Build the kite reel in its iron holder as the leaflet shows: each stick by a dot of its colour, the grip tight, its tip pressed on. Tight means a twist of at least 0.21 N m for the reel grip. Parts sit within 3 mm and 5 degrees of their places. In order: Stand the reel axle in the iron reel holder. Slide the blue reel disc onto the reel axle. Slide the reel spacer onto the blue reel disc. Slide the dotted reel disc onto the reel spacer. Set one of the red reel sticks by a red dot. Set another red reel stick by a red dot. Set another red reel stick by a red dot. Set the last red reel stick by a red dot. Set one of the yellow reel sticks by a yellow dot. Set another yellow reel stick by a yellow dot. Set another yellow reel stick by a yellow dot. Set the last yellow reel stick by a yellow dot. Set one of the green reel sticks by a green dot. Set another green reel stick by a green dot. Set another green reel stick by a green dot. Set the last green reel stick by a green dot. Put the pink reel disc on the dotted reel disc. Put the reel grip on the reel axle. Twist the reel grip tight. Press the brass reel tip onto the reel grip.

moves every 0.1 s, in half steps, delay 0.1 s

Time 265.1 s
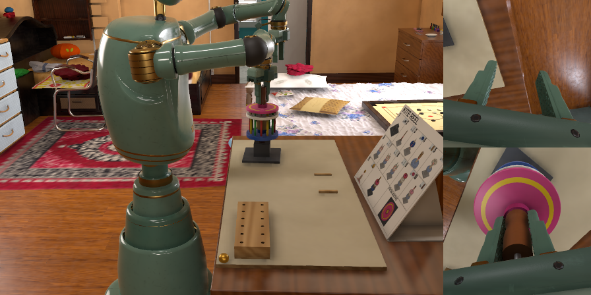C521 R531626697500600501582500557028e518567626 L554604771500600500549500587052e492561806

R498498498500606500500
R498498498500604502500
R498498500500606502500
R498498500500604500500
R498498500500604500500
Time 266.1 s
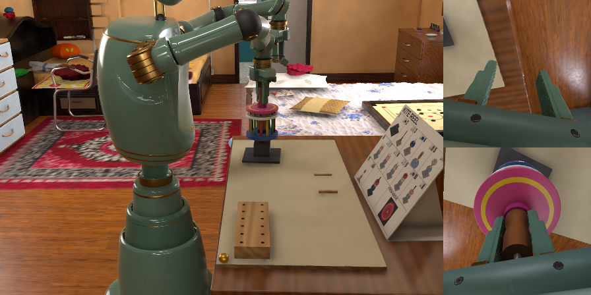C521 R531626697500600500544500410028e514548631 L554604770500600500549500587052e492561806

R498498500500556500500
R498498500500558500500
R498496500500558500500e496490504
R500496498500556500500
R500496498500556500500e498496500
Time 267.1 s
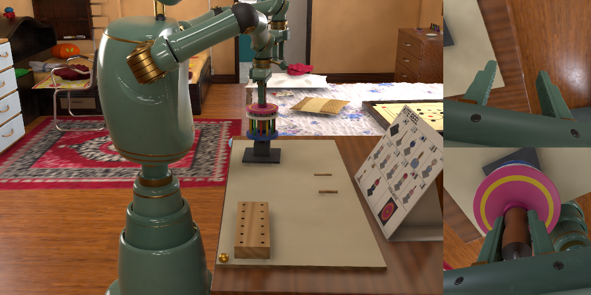C521 R531626697499600500471500404028e511543633 L554604771500600500549500587052e492561806

hold
R498498500
hold
hold
hold
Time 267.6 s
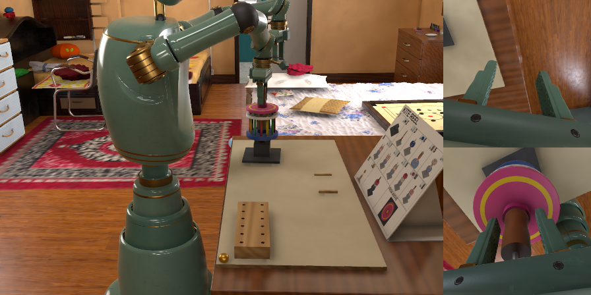C521 R531626697499600500469500405046e511543633 L554604770500600500549500587052e492561806

hold
Re507514491
Re516532485
Re520548478
Re522558478
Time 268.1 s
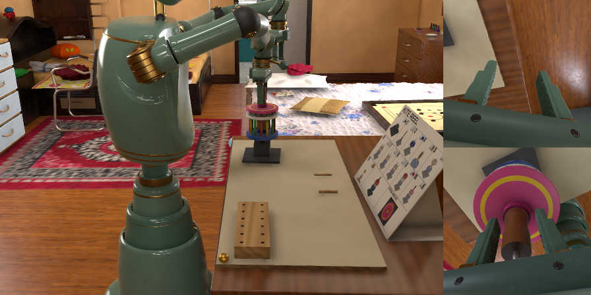C521 R531626697499600500469500405046e513546631 L554604770500600500549500587052e492561806

Re518560480
Re513550487
hold
hold
hold
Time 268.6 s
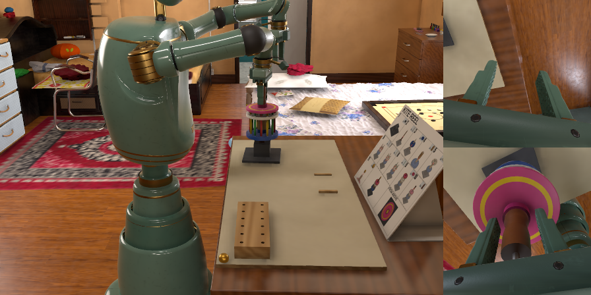C521 R531626697499600500469500405046e517559627 L554604770500600500549500587052e492561806

R498500500
hold
R498482500
R498458500
R498438498
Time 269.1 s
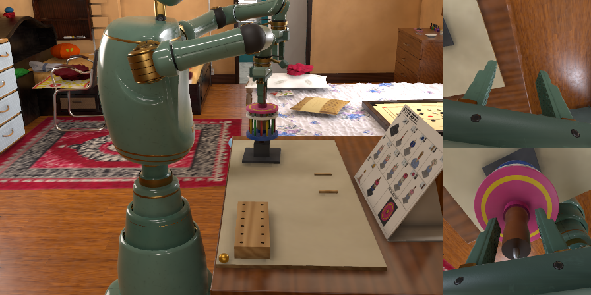C521 R531624697499600501469500405046e517558627 L554604770500600500549500587052e492561806

R498428498
R500424500
R500420500
R498436476500496500500
R496466441500494500500
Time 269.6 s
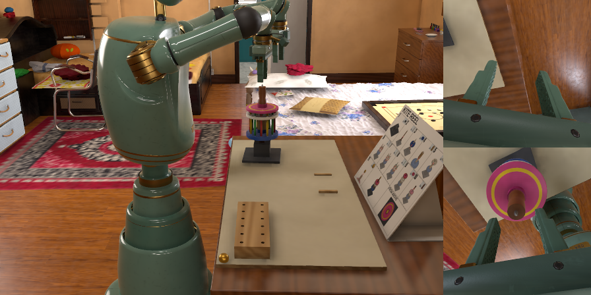C521 R531604697500600501470501405046e513546627 L554604771500600500549500587052e492561806

R494498415500492500500
R496524401498490500500e499520405
R496538397498490500500e498534403
R494542395498490502500
R494542395498490502500
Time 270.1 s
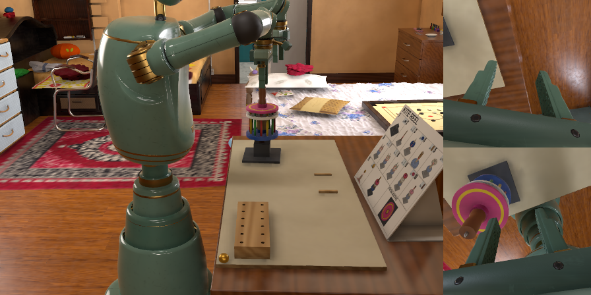C521 R530607673500600501478501403046e512547605 L554604770500600500549500587052e492561806

R494542395498490500500
R494540397500490500500
R494542395500490502500
R494540397498490502500
R492540397498490500500e450546423
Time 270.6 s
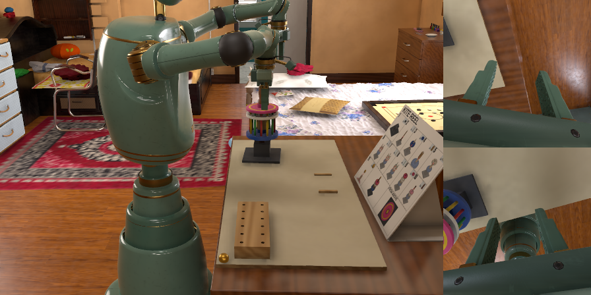C521 R529618645500600501487501401046e504557579 L554604770500600500549500587052e492561806

R490540399498490500500
R488540398498490500500
R486540398498490500500
R482540398498490500500
R480540399498490502500
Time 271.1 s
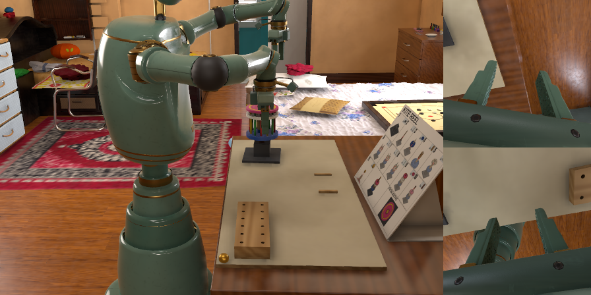C521 R527629617500600500497500400046e487568559 L554604770500600500549500587052e492561806

R478540401500490502500
R476540401500490500500
R474538401498490500500
R472538401498490500500
R469538404498490500500
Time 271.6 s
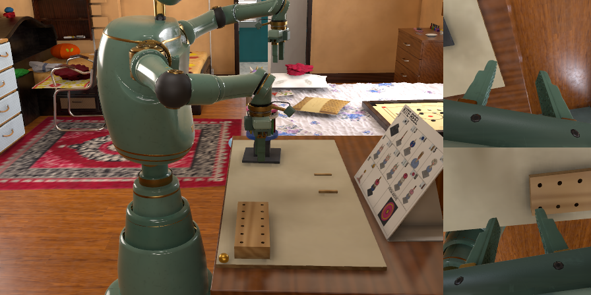C521 R521640590500600500506500400046e466575547 L554604770500600500549500587052e492561806

R467538404500490500500
R465538404500490500500
R461538406498490500500
R459538405498490500500
R459536407500490500500
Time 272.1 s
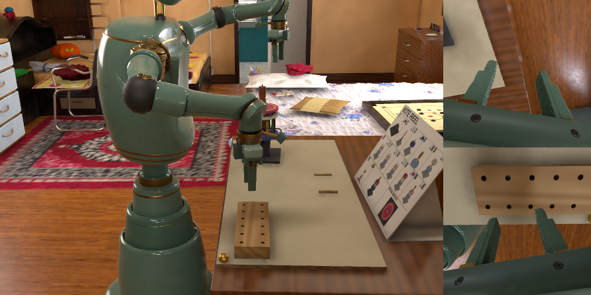C521 R512651564500600500516500401046e446576543 L554604770500600500549500587052e492561806

R457538405500490500500
R457538405498490500500
R459538407498490498500
R459538409498490498500
R459536411500490500500
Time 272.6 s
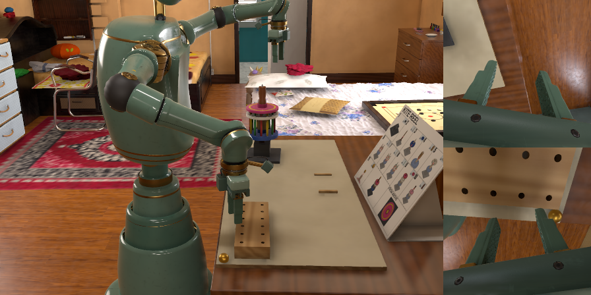C521 R501661538500600500525500403046e436575543 L554604770500600500549500587052e492561806

R465532424500492500500
R476528443498494500500
R485524466498496500500
R493518487
R498512498
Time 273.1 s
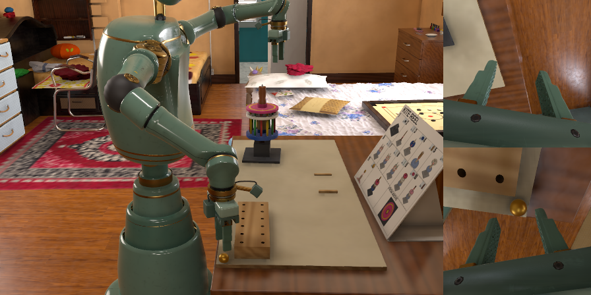C521 R494670523500600500531500405046e436575543 L554604770500600500549500587052e492561806

R500506500
hold
hold
R500512500
R500526500
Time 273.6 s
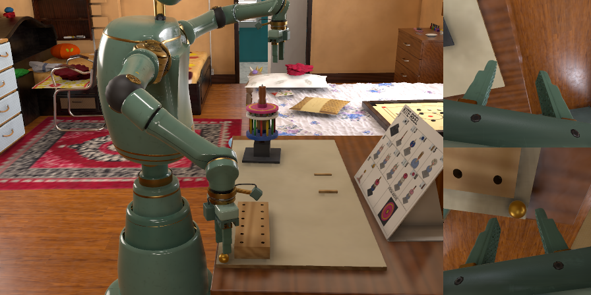C521 R494671523500600500531500405046e436576543 L554604770500600500549500587052e492561806

R500534500
R500532500
R498526500
R500520500
hold
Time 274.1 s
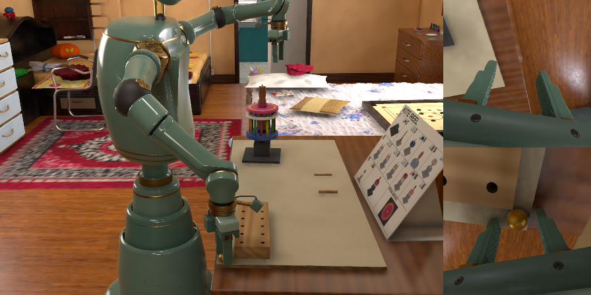C521 R494679523500600500531500405046e441578543 L554604770500600500549500587052e492561806

R500502500
hold
R500500500500500500460
R500500500500500500460
R500500500500500500465
R498498500
